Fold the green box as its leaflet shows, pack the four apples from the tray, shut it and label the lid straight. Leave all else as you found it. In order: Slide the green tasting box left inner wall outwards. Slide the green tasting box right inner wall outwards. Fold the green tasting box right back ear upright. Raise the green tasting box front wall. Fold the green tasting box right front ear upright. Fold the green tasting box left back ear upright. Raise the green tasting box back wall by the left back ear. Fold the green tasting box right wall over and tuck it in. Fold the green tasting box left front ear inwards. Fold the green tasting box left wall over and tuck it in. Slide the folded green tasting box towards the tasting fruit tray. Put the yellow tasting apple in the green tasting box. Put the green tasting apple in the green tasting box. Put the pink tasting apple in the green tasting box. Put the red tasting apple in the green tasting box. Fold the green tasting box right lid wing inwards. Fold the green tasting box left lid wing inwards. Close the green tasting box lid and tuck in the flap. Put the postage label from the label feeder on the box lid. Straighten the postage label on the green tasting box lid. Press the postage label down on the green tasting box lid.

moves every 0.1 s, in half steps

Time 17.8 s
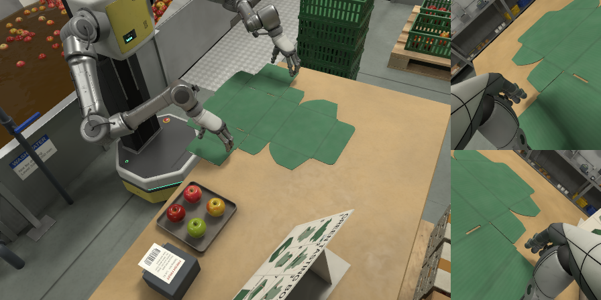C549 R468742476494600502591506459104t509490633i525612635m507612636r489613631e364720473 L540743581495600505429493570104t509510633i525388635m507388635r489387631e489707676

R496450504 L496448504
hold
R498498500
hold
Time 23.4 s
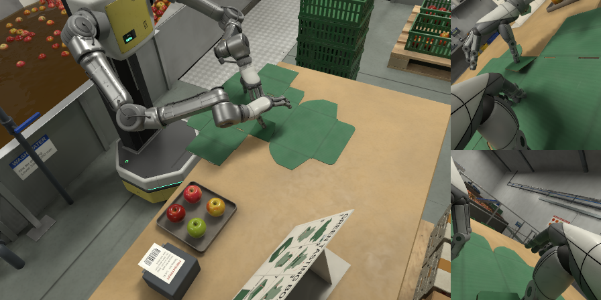C549 R525742502553582523575442533104t509491633i525612635m507613635r489613631e393721488 L502754541502600499458502591104t509510633i525388635m507387635r489387631e485721651

R509524513495500510500 Lt500502500
R502502502 Lm500503501
R494470495 Lt500499500
R489434489t500499500
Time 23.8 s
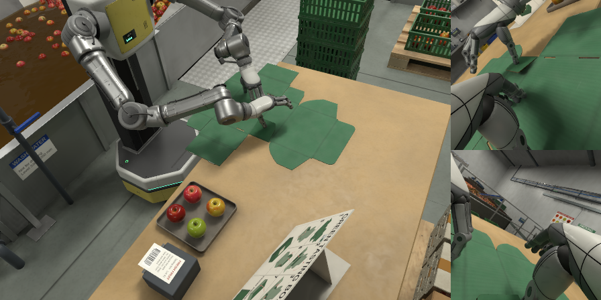C549 R525740502550584522577445534104t509491633i525612635m507613635r489613631e395719488 L503754541502600498458502591104t509511633i525388635m507387635r489387631e484721651

R478414482t500499499
R468418479e478470462 Lm499502501
R460422474t500499500
R458428474 Lm499503501
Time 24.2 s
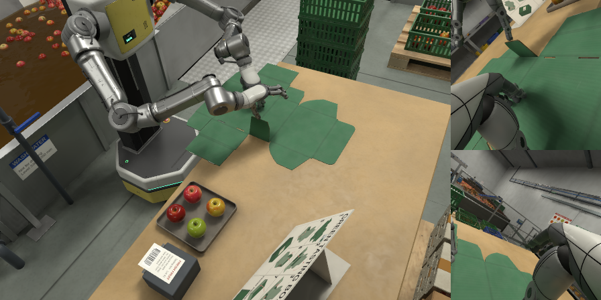C549 R519723497551583522576445534104t509489633i525612635m507613635r489613631e390714481 L502754541502600498458502591104t509510633i525388635m507387635r489387631e484721652

R474454483t500500501
R490484495
hold
hold
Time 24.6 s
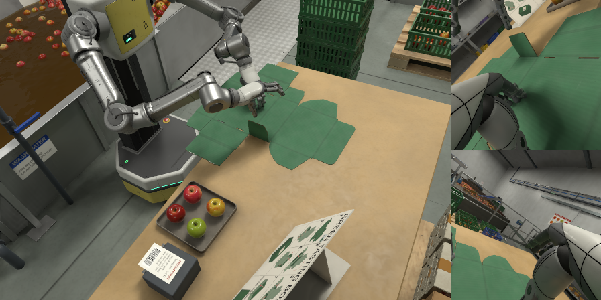C549 R517720496551583522576445534104t509490633i525612635m507613635r489613631e388712478 L503754541502600498458502591104t509510633i525388635m507387635r489387631e485721651

R498498502
hold
Lt500498501i500501500
R484496502501494494500 L500500504504500504500t501493501i500505500m500505500r500504500
